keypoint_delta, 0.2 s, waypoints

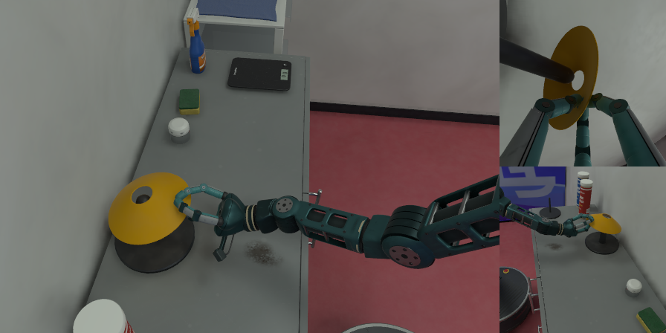R -147 723 503, -94 -34 10, 34 -94 -4, 0, tips 0 -10 152, 6 4 150, -6 4 150. Camera 891, 1 77 64, 100 -1 0

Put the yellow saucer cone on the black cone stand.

R504525500491538501496505500t500530479i486481486m513481487
